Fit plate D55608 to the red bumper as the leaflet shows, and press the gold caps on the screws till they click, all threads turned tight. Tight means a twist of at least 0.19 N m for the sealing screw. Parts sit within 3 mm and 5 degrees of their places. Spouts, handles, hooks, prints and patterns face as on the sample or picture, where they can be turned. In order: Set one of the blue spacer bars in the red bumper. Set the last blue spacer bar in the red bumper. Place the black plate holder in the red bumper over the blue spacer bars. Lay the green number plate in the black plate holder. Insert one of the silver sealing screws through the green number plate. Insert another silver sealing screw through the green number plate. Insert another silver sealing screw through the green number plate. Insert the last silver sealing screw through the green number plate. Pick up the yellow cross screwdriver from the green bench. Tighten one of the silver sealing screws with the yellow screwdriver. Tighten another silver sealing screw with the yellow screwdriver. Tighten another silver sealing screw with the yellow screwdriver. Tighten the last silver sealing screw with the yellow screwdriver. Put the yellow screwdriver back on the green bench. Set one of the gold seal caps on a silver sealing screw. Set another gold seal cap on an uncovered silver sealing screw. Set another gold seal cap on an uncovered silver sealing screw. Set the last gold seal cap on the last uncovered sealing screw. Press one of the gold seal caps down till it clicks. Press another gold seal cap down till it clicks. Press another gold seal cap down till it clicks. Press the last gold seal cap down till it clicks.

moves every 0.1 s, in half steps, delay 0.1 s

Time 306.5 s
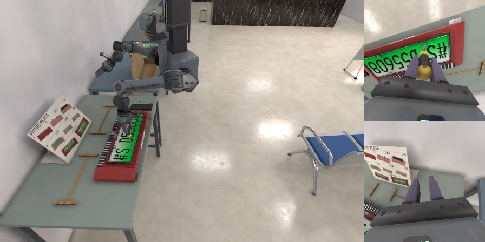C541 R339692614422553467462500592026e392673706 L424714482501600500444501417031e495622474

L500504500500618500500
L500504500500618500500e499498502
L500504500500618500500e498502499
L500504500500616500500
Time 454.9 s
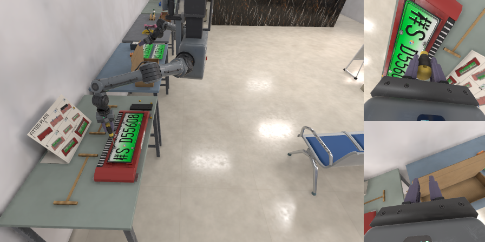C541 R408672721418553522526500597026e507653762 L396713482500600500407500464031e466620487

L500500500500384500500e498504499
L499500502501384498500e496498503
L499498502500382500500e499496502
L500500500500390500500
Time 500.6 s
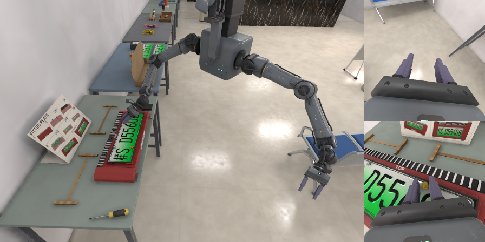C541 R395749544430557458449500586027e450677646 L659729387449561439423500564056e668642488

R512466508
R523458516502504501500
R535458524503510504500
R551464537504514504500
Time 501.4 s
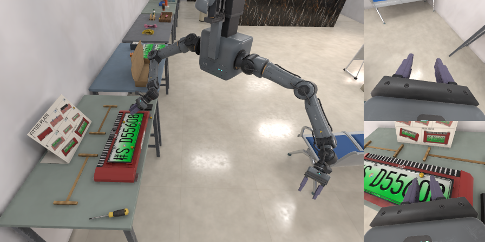C541 R412736555422555470461495592030e449672656 L659729387449561439423500564056e668642488

R568504548504518506500
R566512547505518507500
R567522549505520507500
R569538550504522509500e499504430
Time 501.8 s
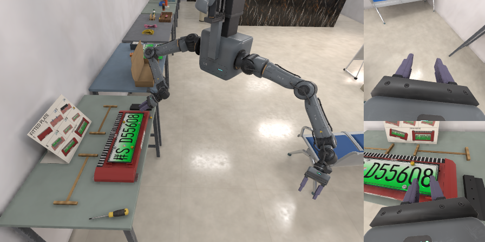C541 R428736566416552483474490596030e443662645 L659729387449561439423500564056e668642488

R563556545506522510500e514540446
R551568537506522510500e525566459
R537576530504520509500e533572465
R522572522504518509500
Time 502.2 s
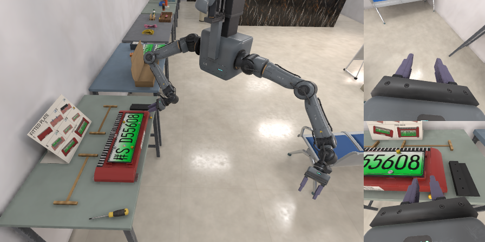C541 R441747576411546499491486599030e445668633 L659729387450561439423500564056e668642488

R510560516504516506500
R502546510503512504500
R495530506501506503500
R495516502
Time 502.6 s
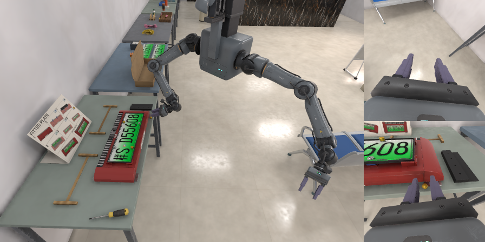C541 R444761580409541511504483598030e452680628 L659729387450561439423500564056e668642488

R496506500500500500500
hold
hold
hold
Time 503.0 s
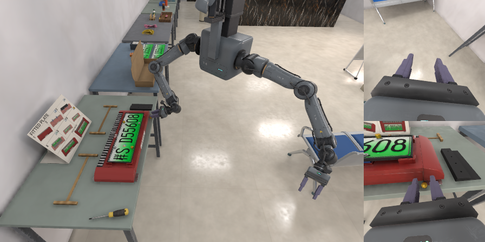C541 R444763580409540511505483598030e453682628 L659729387449561439423500564056e668642488

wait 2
R498504499500500500496
R494508499
R491512500
R488516501
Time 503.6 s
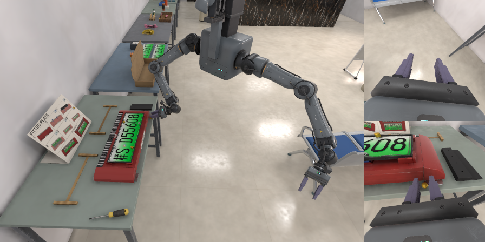C541 R443764580409540511505483598026e453682628 L659729387449561439423500564056e668642488

R487518500499500502500
R488514501
R493510501
R496506500
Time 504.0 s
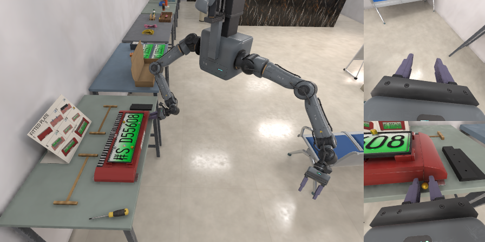C541 R440768581409540511505483598026e454683628 L659729387449561439423500564056e668642488

hold
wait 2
R500500500500500500474
hold
hold
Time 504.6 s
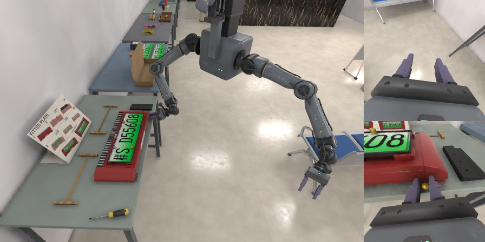C541 R440768580409540511505483598026e455684628 L659729387449561439423500564056e668642488

hold
hold
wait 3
R502496501
R504492500
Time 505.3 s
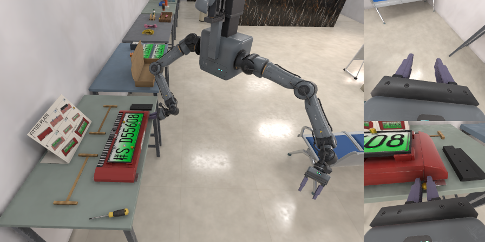C541 R440768580409540511505483598017e455684628 L659729387449561439423500564056e668642488

R507484499
R507474499
R509460500
R508452497501500498500
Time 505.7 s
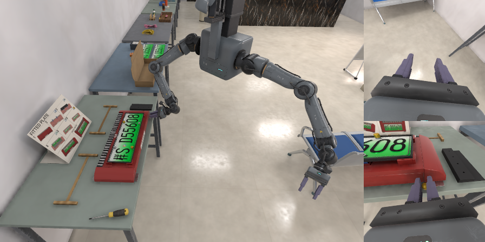C541 R441763580409540511505483598017e453682628 L659729387449561439423500564056e668642488

R503450486500496496500
R496452473497490492500e479466510
R487458455497484487500
R478466442497478483500
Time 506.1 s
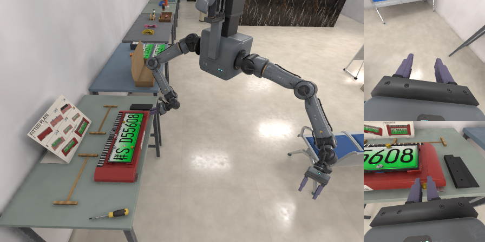C541 R442753576411545506498484599017e449675631 L659729387449561439423500564056e668642488

R472472427496472478500
R471478420492468476500
R472484426493468479500
R476488436494470481500
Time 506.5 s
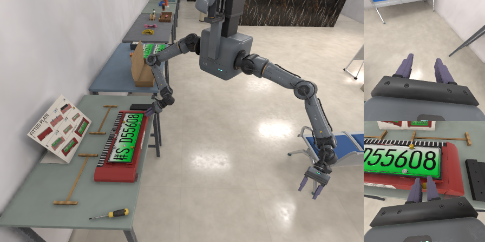C541 R436747560420558486476490597017e448675641 L659729387449561439423500564056e668642488

R477492444495474484500
R475498452494478486500
R479502462495480488500
R484508479497486492500
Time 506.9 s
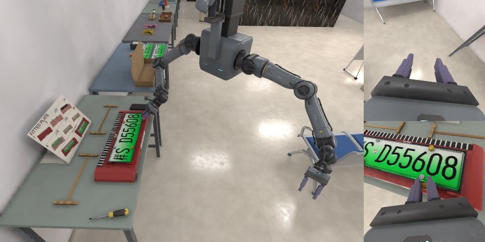C541 R430745548431566470458497591017e457686652 L659729387450561439423500564056e669642488

R492508489498492495500
R497506496
hold
hold
